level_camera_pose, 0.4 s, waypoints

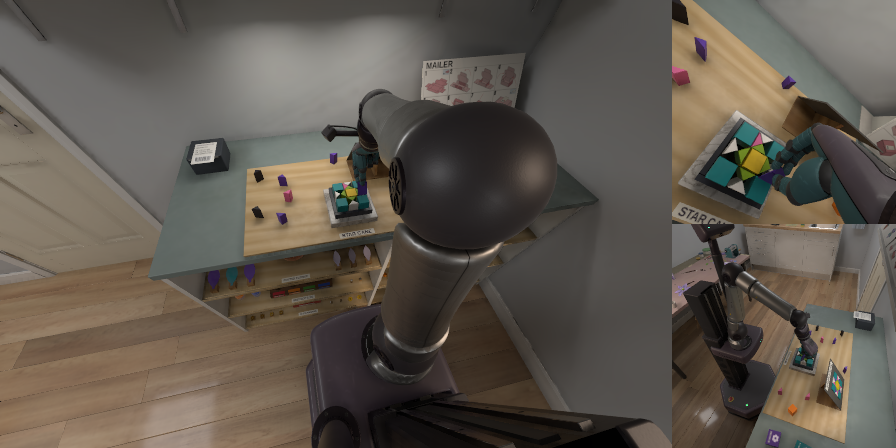R 75 472 497, 9 96 -28, -12 29 95, 3, tips 15 37 124, 24 54 126, 6 56 125, -10 43 56, -22 42 51. Base. Head -12 54. Camera 1418, 0 81 58, 100 0 0
R519618374509596472488529595003t500500500i500500500m500500500r500500500l500500500 B500500500 E500500

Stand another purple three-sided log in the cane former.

R519620374508598483488518598000t502512496i498493498m500494498l501499500
